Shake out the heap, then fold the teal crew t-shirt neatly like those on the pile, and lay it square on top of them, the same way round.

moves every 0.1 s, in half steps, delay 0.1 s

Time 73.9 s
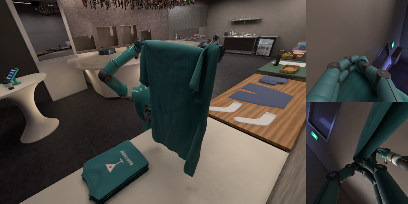C528 R486518448522483404582556509000t500496645i512505648m488503646e415566482 L547518372494476403416449518000t500508646i512497647m488495647e582588468

R492516494 L492514492
R435546449 L436546446
R450516460 L447518457
R512466512 L510466511
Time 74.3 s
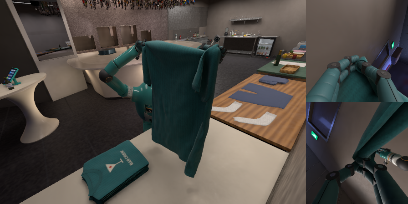C528 R481522445522483404582556509000t500497645i512505648m488503646e409571479 L543522368494476403416449518000t500508646i512497647m488495647e579589466

R564456554 L564452554
R561482551 L561482549
R488526488 L487528485
R424554438 L423556436
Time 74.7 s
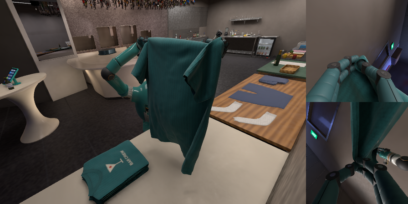C528 R491516453523482404582557509000t500497645i512505648m488503646e415567481 L553516376495475403416448518000t500508646i512497647m488495647e583589469

R448526460 L446528459
R513478515 L512478512
R542466538 L544466535
L525486518
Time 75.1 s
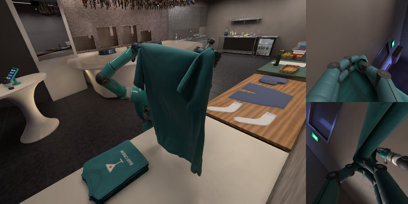C528 R484518447523482404582556509000t500496645i512505648m488503646e413568480 L546518371494475403416448518000t500508646i512497647m488495647e581588467

hold
hold
hold
hold
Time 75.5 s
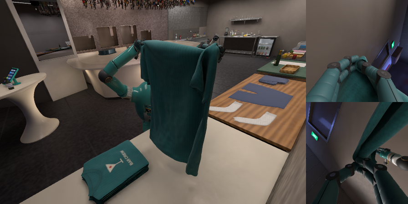C528 R485518448522483404582556509000t500497645i512505648m488503646e413568480 L546518371494476403416449518000t500508646i512497647m488495647e581588467

R505498504 L503498503
R503498503 L502498501
L504498502
R503498503
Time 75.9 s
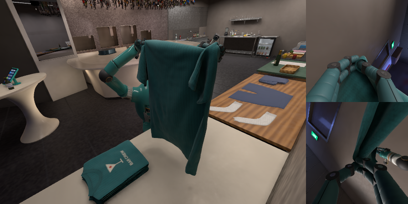C528 R486518448522482404582556509000t500497645i512505648m488503646e414567481 L547518372494476403416448518000t500508646i512497647m488495647e581588468

hold
L500500500
hold
hold
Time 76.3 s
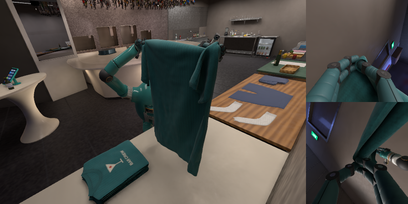C528 R486518449522482404582556509000t500497645i512505648m488503646e414567481 L547518372494475403416448518000t500508646i512497647m488495647e581588468

hold
hold
hold
hold
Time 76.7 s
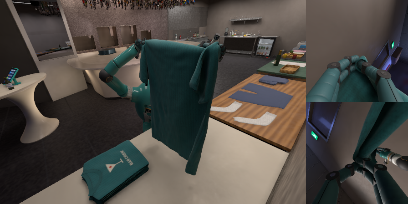C528 R486518449523482404582556509000t500497645i512505648m488503646e414567481 L547518372494475403416448518000t500508646i512497647m488495647e581588468

hold
hold
hold
hold
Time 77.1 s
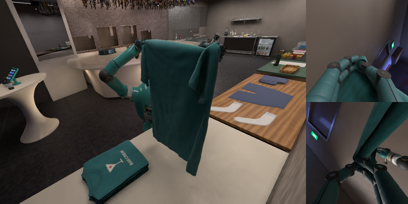C528 R486518449523482404582556509000t500497645i512505648m488503646e414567481 L547518372494475403416448518000t500508646i512497647m488495647e581588468

hold
hold
hold
hold
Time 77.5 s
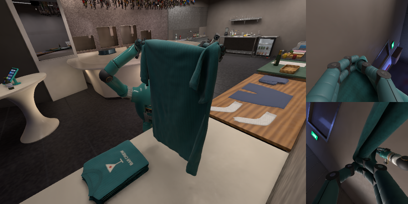C528 R486518449523482404582556509000t500497645i512505648m488503646e414567481 L547518372494475403416448518000t500508646i512497647m488495647e581588468

hold
hold
hold
hold
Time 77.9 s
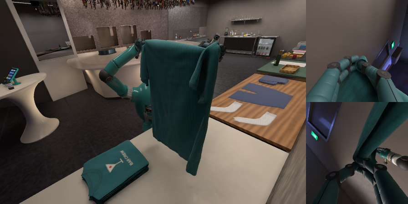C528 R486518449523482404582556509000t500497645i512505648m488503646e414567481 L547518372494475403416448518000t500508646i512497647m488495647e581588468

hold
hold
hold
hold
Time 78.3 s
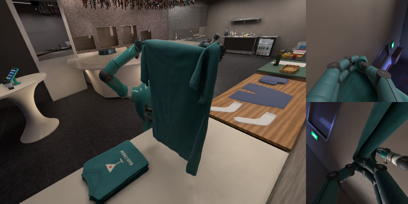C528 R486518449523482404582556509000t500497645i512505648m488503646e414567481 L547518372494475403416448518000t500508646i512497647m488495647e581588468

hold
hold
hold
hold
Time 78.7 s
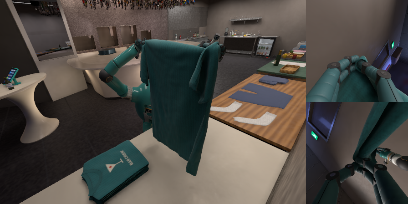C528 R486518449523482404582556509000t500497645i512505648m488503646e414567481 L547518372494475403416448518000t500508646i512497647m488495647e581588468

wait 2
R493506497 L493506495
R485512489502500501500 L485512489502500501500
R477518483504500500500e471512496 L478518481
R472522479 L472522479502502501500
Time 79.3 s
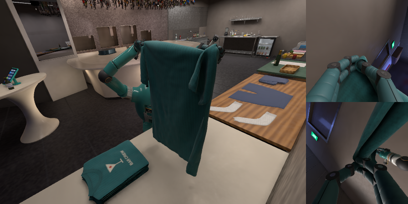C528 R483520447522484404582556510000t500497645i512505648m488503646e411569480 L545520370494476403416448518000t500508646i512497647m488495647e580589466

R472524479502498501500 L470524478504502502500
R473526477504500502500 L473524477504502502500
R470524478504500502500 L473524477504502502500
R472524479504500502500 L472524479
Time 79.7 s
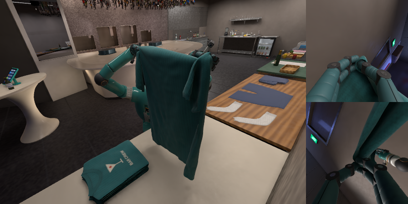C528 R477525442523486404582557511000t500496645i512505648m488503646e404574478 L538525365493479403417447518000t500508646i512497647m488495647e576590464

R470524478504500502500 L472524479502502501500
R472524479504500502500 L472524479504502502500
R472524479504500500500 L473524477504502502500
R472522479504500500500 L472524479
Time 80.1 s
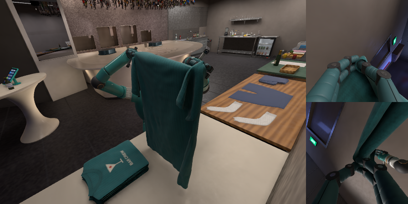C528 R471531437523489403581557513000t500496645i512505648m488503646e397579478 L532531360491481402418445518000t500508646i512497647m488495647e572592461

R477518483 L477518483502502501500
R487514490502500501500 L485514489
R502514501506496501500 L502514501505500498500
R515520511512494499500 L517520512510498498500
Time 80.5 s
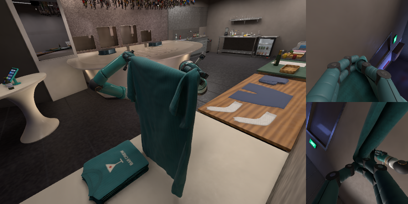C528 R468535435524493403581556516000t500496645i512505648m488503646e394582478 L529535358491484402418445517000t500508646i512497647m488495647e570593460

R525528522517492496500 L527526523512496497500
R532534527520488494500 L532534527517496496500
R534536528523488493500 L535536529518496495500
R534538528522488494500 L535538529518496495500
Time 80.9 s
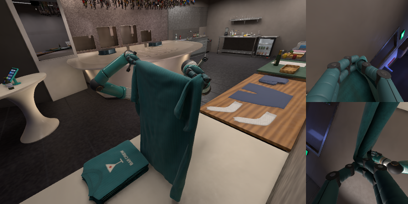C528 R475542440531505405582550530000t500496645i512505648m488502646e397581476 L536542364493495400416446509000t500508646i512497647m488495647e578594463

R534538528521490498500 L534538526517498496500
R534538528520494500500 L534538528514498498500
R535536529517496501500 L535538529514496498500e542504523
R535538529517496501500 L535538529515496496500
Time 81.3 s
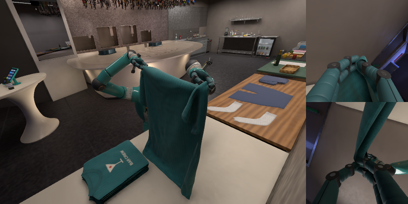C528 R482551446537518409580544541000t500497645i512505648m488502646e402579474 L543551369496506400414448500000t500508646i512497647m488495647e588596467

R534540528517496501500e522490499 L534536528513498495500
R532538527517496501500 L534540526512498497500
R532538527517496501500 L534538526514496498500
R534538526517494501500 L534538528515496496500
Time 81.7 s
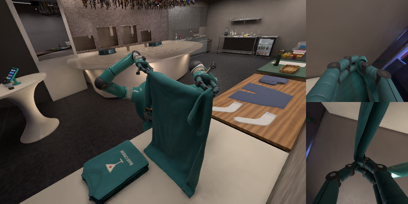C528 R490560452539530413579539548000t500497645i512505647m488502646e408578474 L551560375498516401413451494000t500508646i512497647m488495647e595598471

R536538527519494502500 L534540528515498496500
R534538528519496502500 L534538526514498498500
R534538528517496501500 L536538527512496497500
R534540526517496501500 L534538528513496495500
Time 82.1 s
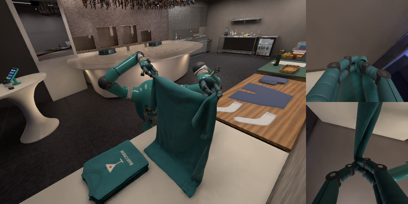C528 R498568458542541419576532556000t500497645i512505647m488502646e414577472 L559569381501526403412455487000t500508646i512497647m488495647e602600476

R534540526517496501500 L534538528515498496500
R534538528517496501500 L534538526514498498500
R534538528517494501500 L534540526514496498500
R534538526517494501500 L534540528513496495500
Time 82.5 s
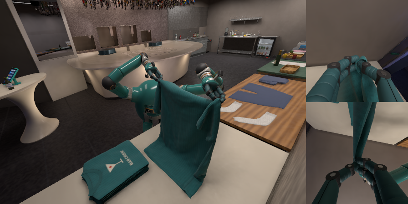C528 R505577464544551426574526562000t500497645i512505647m488502646e422577470 L566577387504536407411459480000t500508646i512497647m488495647e608602482

R533540525519496502500 L534538528513498495500
R534540526518496504500 L534538528514498498500
R534538528516496503500 L534540528514496498500
R534538528517496501500 L534540526514496498500
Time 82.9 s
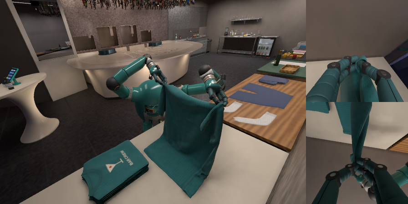C528 R513586470545561435572518567000t500497645i512504647m488502646e429578468 L574586394507544411410464475000t500508646i512497647m488495647e613603488

R533540525518496499500 L534538526515498496500
R533540523517494501500 L534538526515498496500e520500535
R534540526517494501500 L532540527512496497500
R534540528517496501500 L532538527512496497500
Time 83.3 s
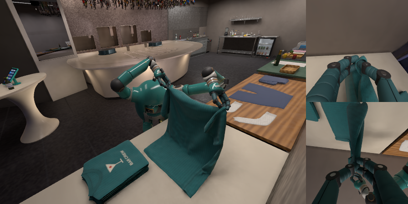C528 R520595476547569445569510572000t500497645i512504647m488502647e436581466 L581595399511553416410469469000t500508646i512497647m488495647e618604495

R534540528519496502500t500526483 L534540528515498496500
R533538525517496501500 L533538525514498498500
R526530520513496501500 L526530520510498498500
R518520514509498500500 L518520514507498499500t500472483
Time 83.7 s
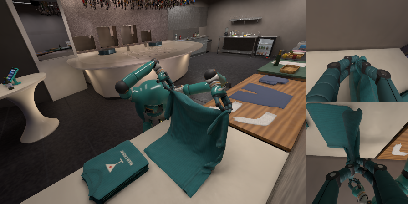C528 R527603481548575455567502574000t500497645i512504647m488502647e443585464 L588603405514560421410474465000t500508646i512497647m488495647e621605502

R508510506506498501500 L508510508
hold
L500500500501500498500
hold
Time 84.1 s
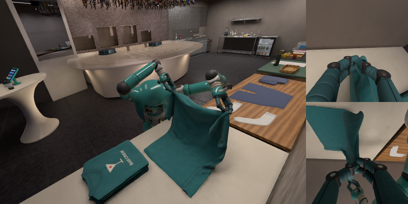C528 R528605482548577457566500575000t500497645i512504647m488502647e444585464 L589605406514561422410476464000t500508646i512497647m488495647e621605503

hold
hold
R498500499 L499500497
R495502496 L495502496
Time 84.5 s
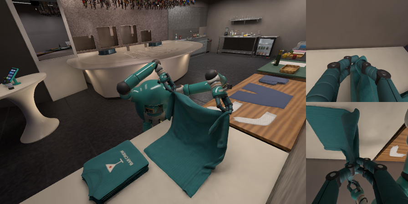C528 R528605482548577457566500575000t500497645i512504647m488502647e444586464 L589605406514561422410476464000t500508646i512497647m488495647e621605502

R495502496 L495502496
R497500497
L500500500
hold
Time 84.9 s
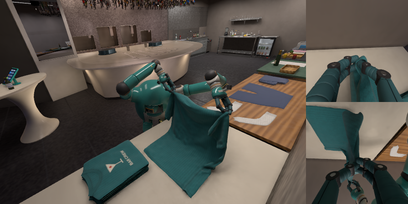C528 R527605481548577457566500575000t500497645i512504647m488502647e443586464 L588605405514562423410476464000t500508646i512497647m488495647e621605502

hold
hold
hold
hold
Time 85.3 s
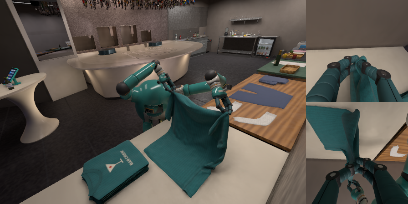C528 R527605481548577457566500575000t500497645i512504647m488502647e443586464 L588605405514562422410476464000t500508646i512497647m488495647e621605502

hold
hold
hold
hold
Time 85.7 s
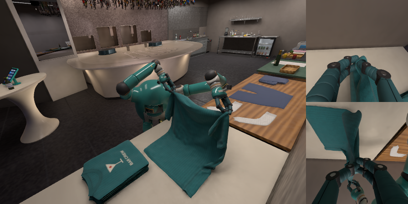C528 R527605481548577457566500575000t500497645i512504647m488502647e443586464 L588605405514562422410476464000t500508646i512497647m488495647e621605502

hold
hold
hold
hold
